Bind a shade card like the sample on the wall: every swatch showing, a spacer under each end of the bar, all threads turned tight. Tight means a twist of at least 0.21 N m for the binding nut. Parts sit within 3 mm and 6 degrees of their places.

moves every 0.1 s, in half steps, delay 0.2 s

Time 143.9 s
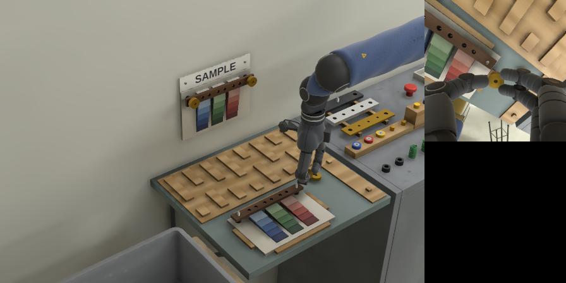C536 R566793619500600500529500596016t500478658i515517660m485516660e673678633

R488496492502446501500
R492498494502462501500
R497498496500482500500
R499498497500494500500
hold
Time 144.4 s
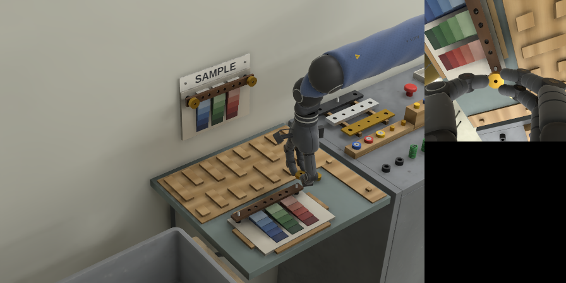C536 R562794618500600500473500596016t500478658i515517660m485516660e669678634

hold
R494504495
R487510494
R487514494
R494512495
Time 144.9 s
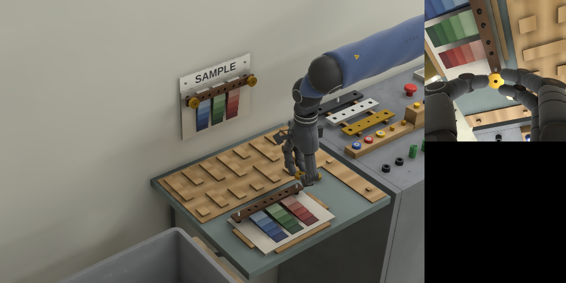C536 R562794618500600500470500595016t500478658i515517660m485516660e668679634

R500508496
R501504498
R499504497e497502501
R499506497
R500506496
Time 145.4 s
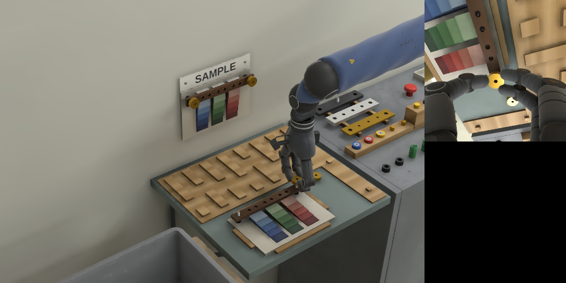C536 R560798617500600500470500595016t500478658i515517660m485516660e666680635

R501506498
hold
R499498497
Rm500493497
Rt500509496
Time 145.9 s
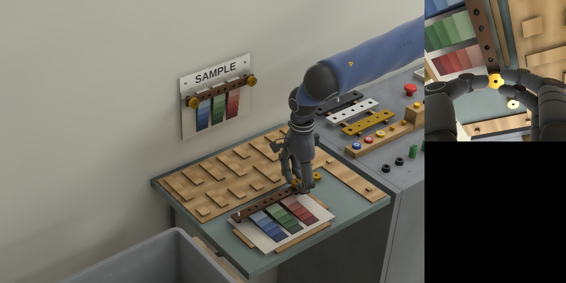C536 R560800617500600500470500595016t500478658i515517660m485516660e665680635

R499498497500506500500t500508496m500494497
R499498497500540500500
R499498497500576500500t500507497i500494498e499516515
R499498497500592500500m500495498
R499498497500596500500t500506497
R499500497500596500500e497518514
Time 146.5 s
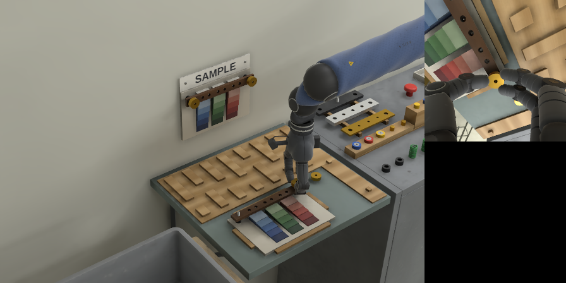C536 R560800617500600500499500600016t500478658i515517660m485516660e665682636

R499500497501596498500i500495498
R499498497501594498500
R499500497500594500500e499520515
R499500497500596500500
R499498497500596500500e497518514
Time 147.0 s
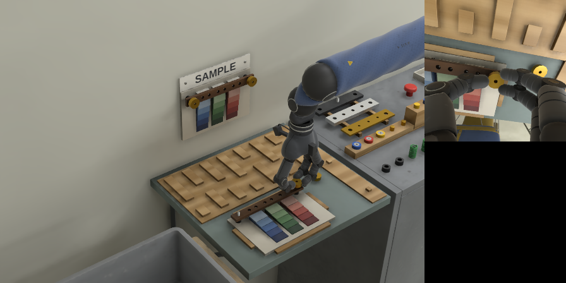C536 R560800617500600500579500562017t500478658i515517660m485517660e665686640

R499500497500594500500
R499500497500594500500e498518513
R499498497500596500500
R499498497500596500500e498516513
R501500498500594500500
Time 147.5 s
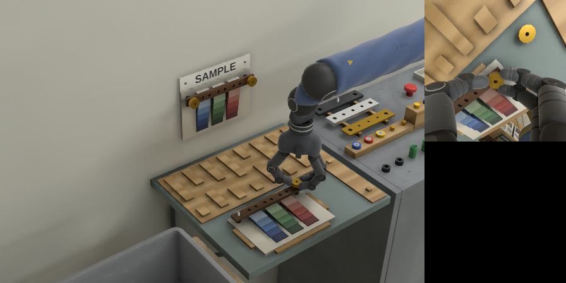C536 R560800618500600500597500476017t500478658i515517660m485517660e664691644

R501500498501594498500
R501498498501596498500e497516510
R501500498500596500500
R501500498500594500500e501516512
R501498498500592500500
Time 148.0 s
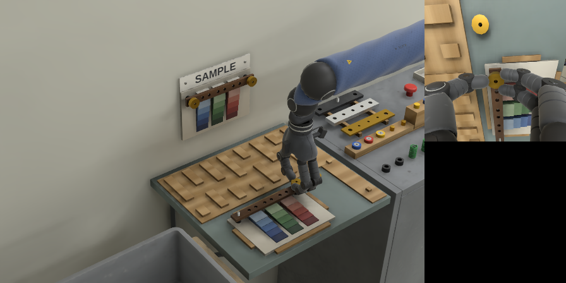C536 R560800618500600500540500408017t500478658i515517660m485517660e664694646

R501498498500590500500e500514509
R501500498500588500500e504490493
R501498498500588500500e504482488
R502498496500588500500
R501500498500590500500e500514509
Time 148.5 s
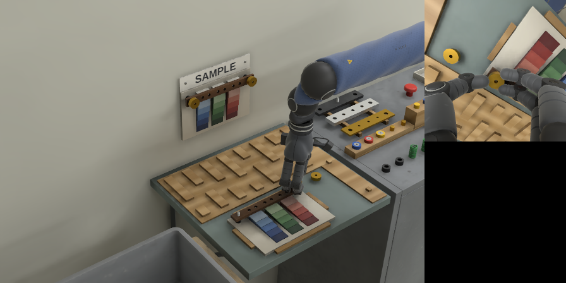C536 R560800618500600500455500411017t500478658i515517660m485517660e664695647

R501498498500592500500
R502498496500592500500e500514509
R502500496500590500500e501504503
R500498496500588500500t500505498m500496498e502484487
R500498496500590500500t500503499i500497499m500498499e502490492
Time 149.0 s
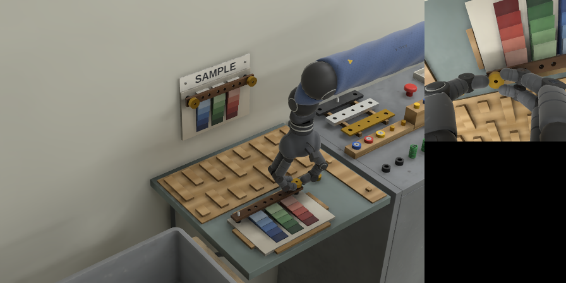C536 R560800618500600500403500476017t500478658i515517660m485517660e664697648

R500498496500594500500t500499500i500500501m500500501
R501500498500572500500t500498500i500502500m500501500e500512509
R499500497500500500500t500497500i500503500m500503500
R500498496500434500500t500497499i500504499m500504499e501492494
R500496496500408500500t500494501i500508500m500509500
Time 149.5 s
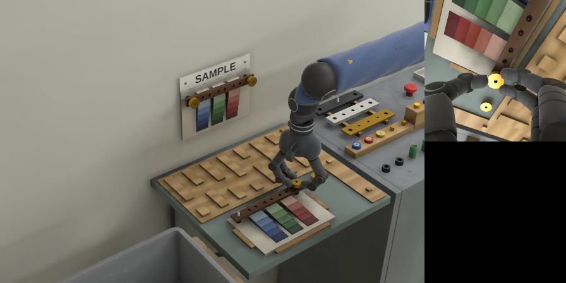C536 R560800618500600500416500554019t500476658i515518661m485517660e664696647

R501496498500406500500t500496501i500506500m500509500e504490493
R500498500500408500500t500499501i500504500m500506500
R499496497500408500500m500502500e502488492
R499496497500406500500m500499500
R499498497502406501500e502488492
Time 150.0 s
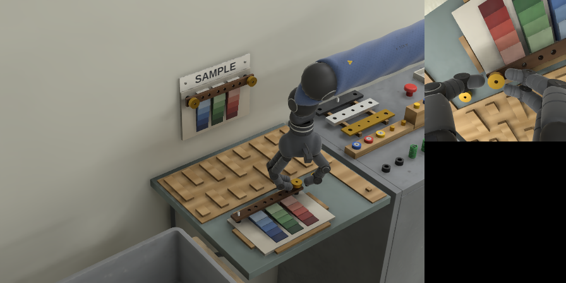C536 R560800618500600500402500480033t500471659i515526661m485527660e664693645

R499498497502408501500
R499496497500408500500e503488490
R498498499500408500500
R499498497500408500500e503488490
R499498497500406500500
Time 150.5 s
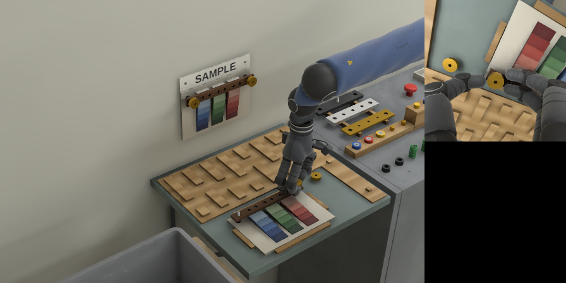C536 R560800618500600500462500407032t500472659i515526661m485526660e664688642

R499496497500404500500e503486490
R499496497500404500500
R500498496500404500500e501486489
R499498497500404500500
R499496497502404501500e502486487
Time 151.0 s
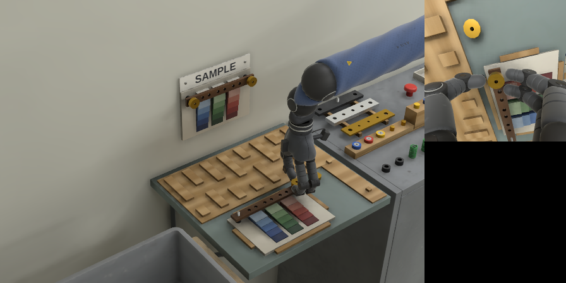C536 R560800618500600500542500409032t500472659i515526661m485526660e664684639

R499498497499404502500
R500498496500404500500e502486487
R501496498500404500500
R498496495500402500500e501484485
R500498496500404500500
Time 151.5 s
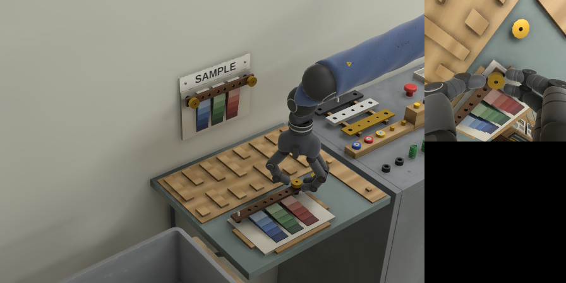C536 R560800618500600500598500478032t500472659i515526661m485526660e664680635

R500498496500404500500e503484486
R501496498499404502500
R501496498499404502500e503484486
R501496498502404501500
R500496496502402501500
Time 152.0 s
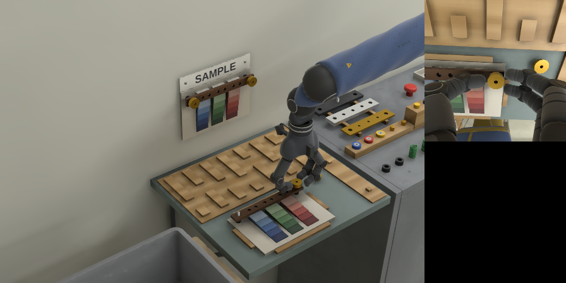C536 R560800617500600500576500565032t500472659i515526661m485526660e664675630

R500498496500404500500t500503500i500496500m500497500e497486483
R501498498500404500500t500510500i500494500m500495500
R501496498500404500500t500505500m500495500e498484481
R501498498500426500500t500500499i500494500m500495500
R499498497500466500500t500496499i500495499m500495500
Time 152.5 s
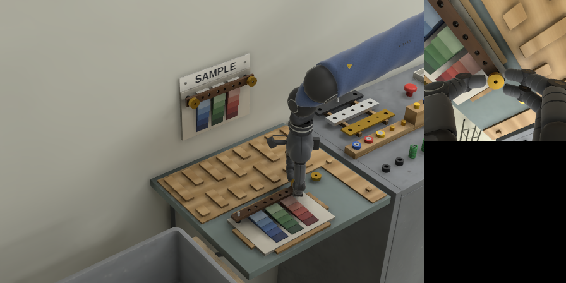C536 R560800617500600500484500599023t500477659i515522661m485523660e664669623

R501498498500492500500t500499499i500499499m500500499
Rt500502499i500499499m500499499
Rt500505498i500498498m500498498
Rt500503499i500498499m500499500
R499496497500506500500
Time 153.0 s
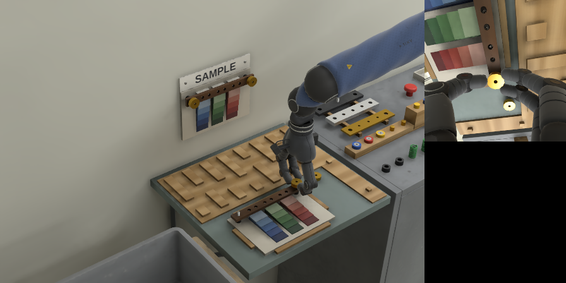C536 R560800617500600500460500592021t500476658i515519660m485520659e663668622

R499496497500540500500t500502499m500498499e507536539
R499498497500578500500i500497499
R500500500500594500500t500502499
R499498497500596500500t500503499m500498499
R497498496500596500500i500497498m500497499e498518521
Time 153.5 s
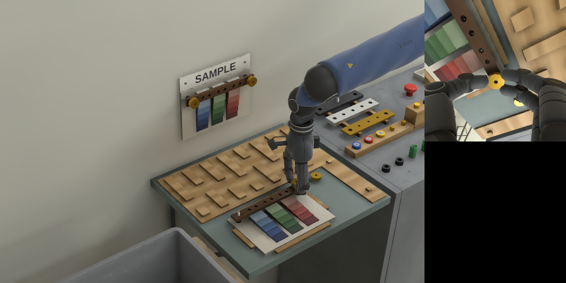C536 R560800617500600499499501600019t500477657i515518659m485519659e665673628

R499498497501596498500t500504499
R499498497501596498500t500505499i500495498m500495499
R499498497500596500500e502522519
R499498497500596500500
R499498497501596498500
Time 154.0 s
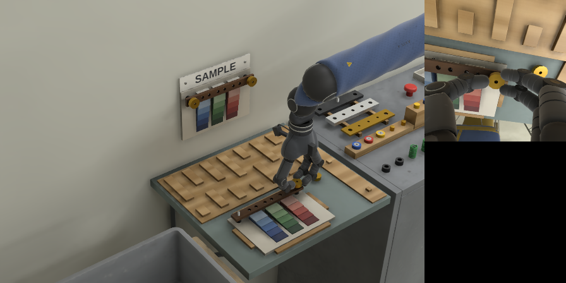C536 R560800618500600500579500561018t500478658i515518659m485519659e665678633

R499498497501596498500t500505498e498518517
R499498497502596501500
R499498497502596501500e501518516
R501500498501596498500
R501498498501594498500e497518514
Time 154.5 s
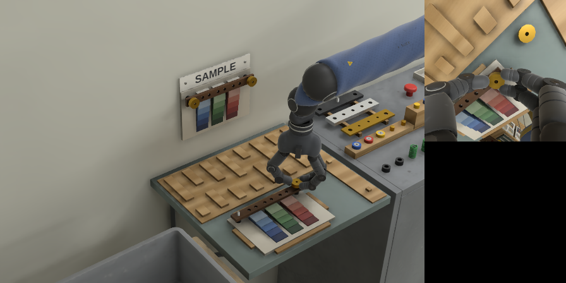C536 R559800618499600500597501474017t500478658i515518660m485518660e665683638

R501498498500592500500
R502500496500590500500e502504505
R502498496500590500500e500498500
R500498496500594500500
R499500497500596500500e500518513
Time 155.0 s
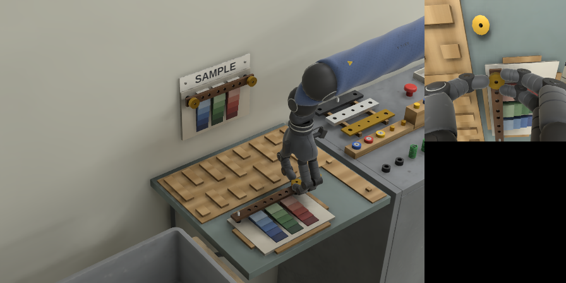C536 R560800618500600500541500409017t500478658i515518660m485518660e665686640

R501498498500596500500
R499498497500596500500e498516513
R499500497500596500500
R499498497500596500500e498518513
R500498496500596500500
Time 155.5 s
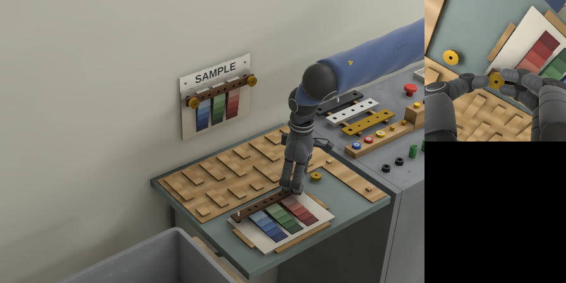C536 R560800618500600500453500412017t500478658i515518660m485518660e665689643

R500498496500596500500e498518513
R499500497498596499500
R500498496498594499500e498516513
R500498496500592500500t500504499i500496499
R499500497501592498500t500501500i500498500m500499500e499516511
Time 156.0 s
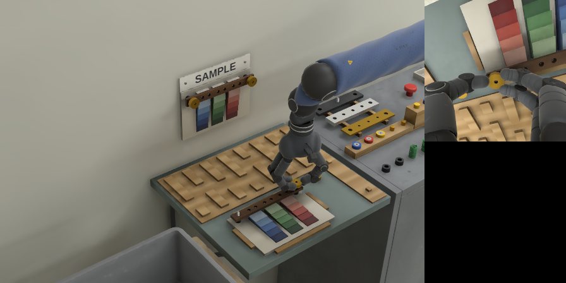C536 R560800618500600500401500484017t500478658i515518659m485518659e664694646

R499498497500594500500t500499500i500501500m500501500
R499498497500558500500t500498500i500502500m500502500
R501500498500482500500t500497500i500504500m500504500e503498499
R501498498500426500500t500496500i500504500m500504500
R502496496500408500500t500495500i500507500m500506500e504490493
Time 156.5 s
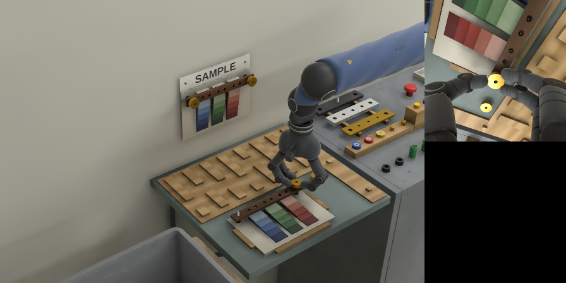C536 R560800617500600500412500548021t500476658i515519660m485519660e664697648

R501498498500406500500t500498500i500505500
R499498497500408500500e502488492
R498498499500408500500
R499496497502406501500e504488493
R501496498500406500500
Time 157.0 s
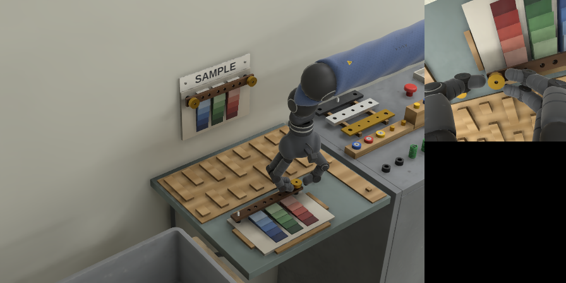C536 R560800618500600500407500464031t500472658i515526660m485526660e664693646

R501496498500408500500e502488492
R499498497500408500500
R497498496500408500500e503488490
R499498497500408500500
R499496497500406500500e503488490
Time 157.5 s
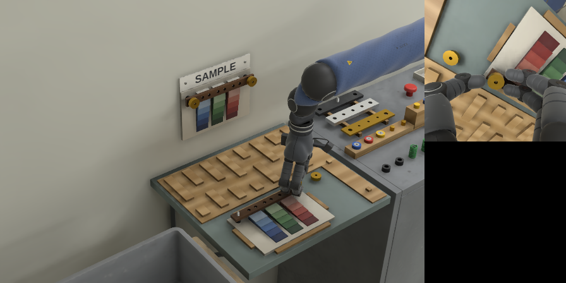C536 R560800618500600500469500405031t500472658i515526660m485526660e664690643

R499498497500404500500
R499498497502404501500e503486490
R499496497499404502500
R500496496500404500500e504486488
R499498497500404500500
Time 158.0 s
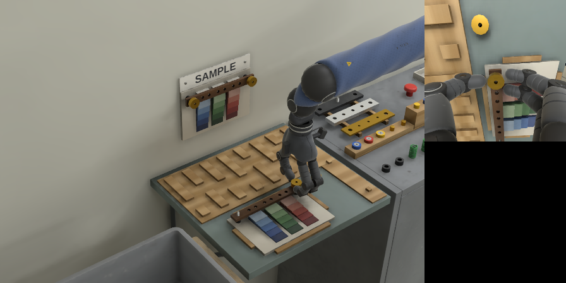C536 R560800618500600500556500417031t500472658i515526660m485526660e664685639

R499496497500402500500e502486487
R499498497500404500500
R500498496501404503500e502486487
R500498496499404502500
R500496496500404500500e500484487
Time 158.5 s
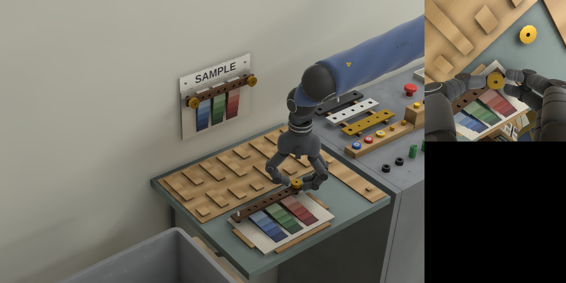C536 R559800618500600500600500495031t500472658i515526660m485526660e664681635

R501498498500404500500
R499496497500404500500e501484485
R501496498500404500500
R500496496500402500500e502484483
R502498496499404502500
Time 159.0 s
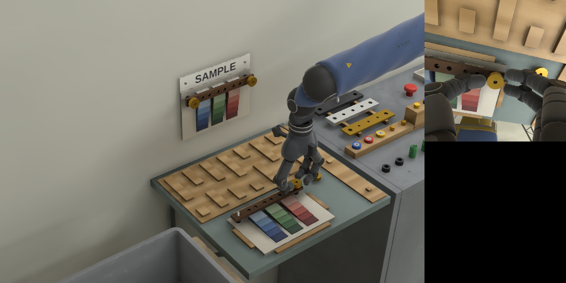C536 R560800618500600500564500577031t500472658i515526660m485526660e664676631

R501496498499404502500t500507500i500495500m500495500e501484485
R501498498502404501500
R499498497502404501500i500495500
R499496497500434500500t500499500i500495500m500495500
R501496498500474500500t500497500i500495500m500495500
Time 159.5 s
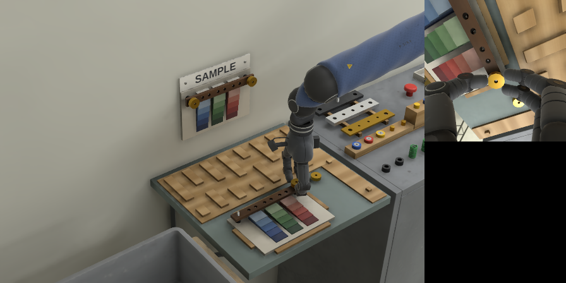C536 R560800617500600500477500597022t500477659i515522660m485522660e664671625

R501498498500494500500t500499500i500500499m500501500
Rt500502499i500499499m500500499
R500498496500502500500t500504498i500499499m500499499
R499498497500530500500t500503498m500499499e503528530
R499498497500570500500t500502499
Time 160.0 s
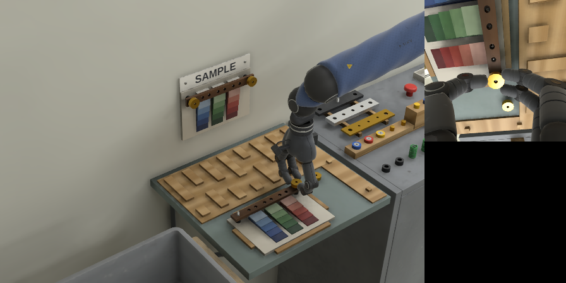C536 R560800617500600500456500590021t500476658i515519660m485520660e664670624

R500498500500592500500i500498499m500498499
R499498497501598498500t500502499
R499498497500598500500t500503499i500497498m500498499
R499498497500596500500t500504499m500498499e501522521
R499498497500596500500m500497499
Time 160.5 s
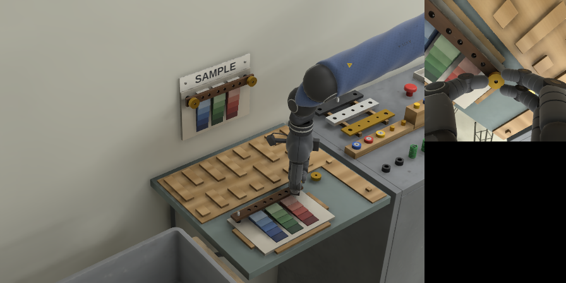C536 R560800617500600500527500596019t500477657i515519660m485519659e664676631

R499498497501596498500t500505499i500495499m500496499
R501498498501598498500e498518517
R499498497500598500500
R499498497502598501500i500495498m500496499e501520516
R499498497500596500500t500505498
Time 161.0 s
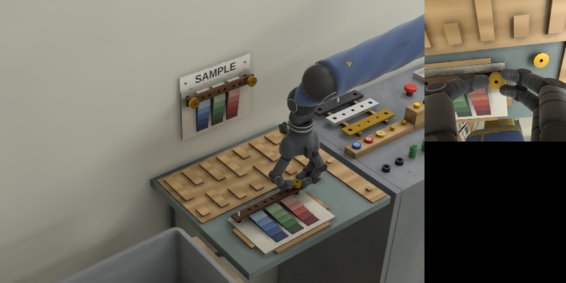C536 R560800618500600500593500536018t500478658i515518660m485519659e665681636

R499498497501596498500e496518516
R499498497501596498500
R499500497500594500500e499516515
R501500498500592500500e501502503
R502498496500588500500e500500500
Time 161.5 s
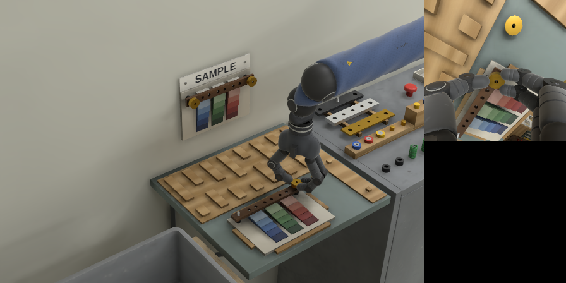C536 R559800618500600500585500448017t500478658i515518660m485518660e664686640

R502498496500588500500
R501498498500590500500e500518513
R501498498500592500500
R499498497501594498500e496518513
R499500497501594498500
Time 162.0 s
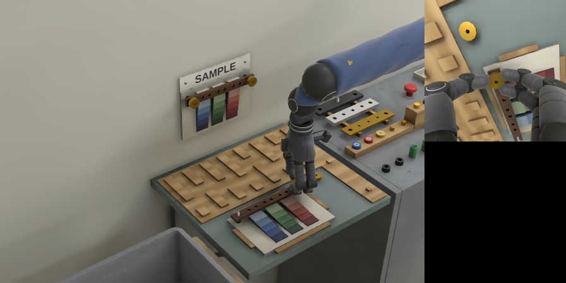C536 R560800618500600500516500401017t500478658i515518660m485518660e665688642

R500498496500592500500e499516511
R500498496500592500500
R500498496500592500500e500516513
R499500497500594500500
R499500497500594500500e499516511
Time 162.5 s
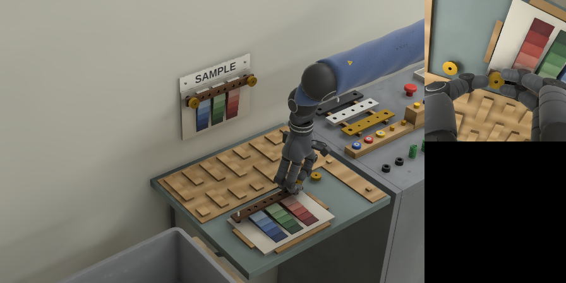C536 R560800618500600500433500426017t500478658i515518660m485518659e664692644

R500498496500592500500
R500498496500592500500
R499500497500594500500t500503499i500496498e498516513
R499498497500592500500t500501500i500499500m500499500
R500498496500592500500t500499500i500501500m500501500e500516509
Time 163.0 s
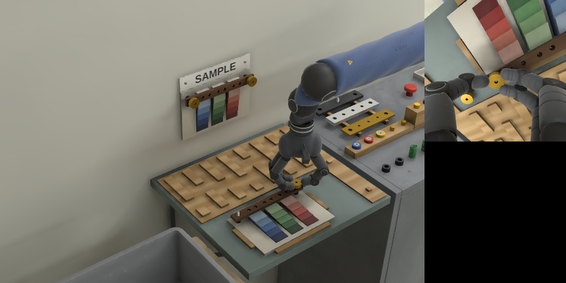C536 R560800618500600500400500505017t500478658i515518660m485518659e664696647

R501500498500544500500t500498500i500503500m500502500
R501498498500468500500t500497500i500504500m500504500
R501498498500420500500t500495500i500506500m500506500e502492496
R499498497500406500500i500506500m500506500
R499496497500406500500t500498500i500504500e502488492
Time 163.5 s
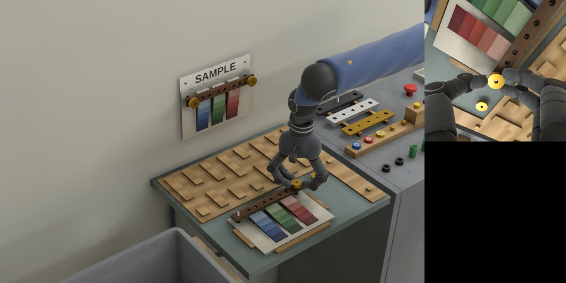C536 R560800618500600500405500532023t500475658i515521660m485521660e664698648

R499498497500408500500
R501496498500408500500e504490493
R501498498500408500500
R499496497500406500500e502488492
R499496497500406500500
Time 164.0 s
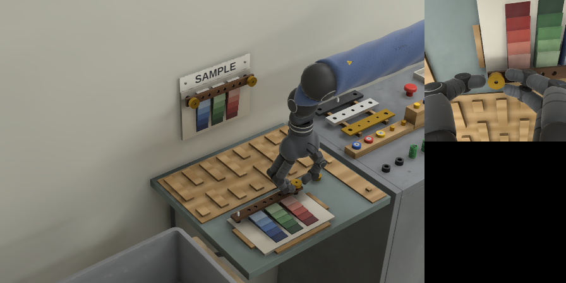C536 R560801618500600500416500446031t500472658i515526660m485526660e664694646

R499496497502408501500e503488490
R499500497502408501500
R499498497500408500500e502488492
R498496499500408500500
R499496497500408500500e503488490
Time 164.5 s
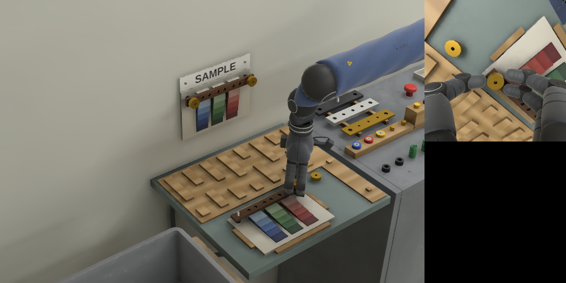C536 R560801618500600500489500401031t500472658i515526660m485526660e664690643

R499498497500406500500
R499498497500404500500e503486490
R500496496500404500500
R500496496500404500500e504486488
R499498497500404500500
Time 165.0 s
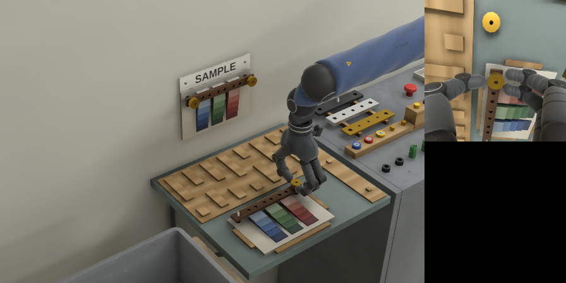C536 R560800618500600500572500430031t500472658i515526660m485526660e664686640

R499498497500404500500e504486488
R500498496499404502500
R500496496499404502500e504486488
R501496498502404501500
R499496497502404501500
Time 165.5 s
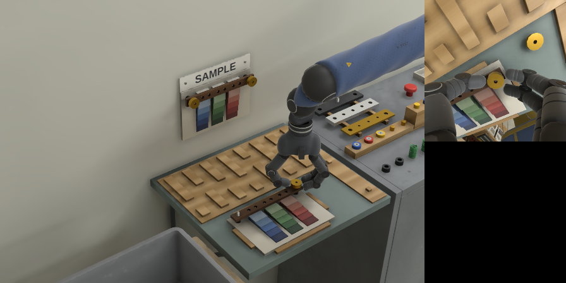C536 R560801617500600499599500515031t500472658i515526660m485526660e664681636

R500498496500402500500e500486487
R499498497500402500500
R500496496500404500500e501484485
R502498496500404500500
R501498498500404500500t500507500i500495500m500495500e501486485
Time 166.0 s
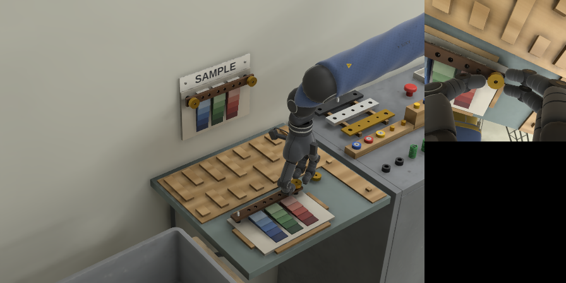C536 R559800617500600500547500588031t500472658i515526660m485526660e664676631

R501498498500404500500
R501496498500406500500i500495500e499484484
R501496498500436500500t500498500i500495500m500495500
Ri500495500m500495500
Rt500499499i500499500m500501500
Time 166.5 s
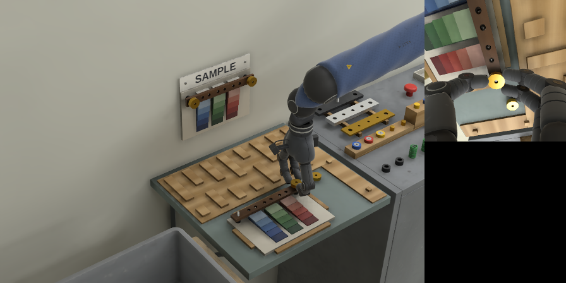C536 R560801617500600500462500592021t500477659i515521660m485521660e664671626

R499498497500500500500t500503499i500499499m500500499
Rt500505498i500498498m500499498
R500498496500502500500t500503499i500499499m500499499
R499498497500532500500t500503499i500498499m500498500e506534537
R499496497500570500500t500503499i500497499m500497500
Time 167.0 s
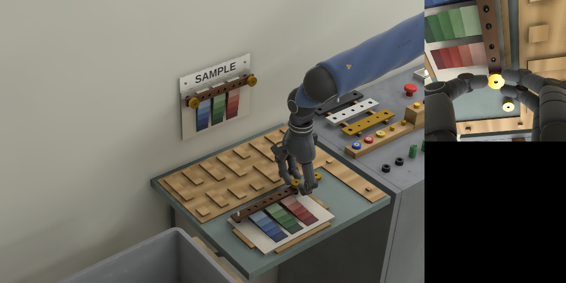C536 R560801617500600500458500591020t500477658i515519659m485520659e663671625

R500498500500590500500t500503499
R499498497500596500500t500504499i500497499m500497499
R499498497500596500500t500505498i500497499m500497498
R499498497501596498500i500496499m500496498e498518517
R499498497501598498500
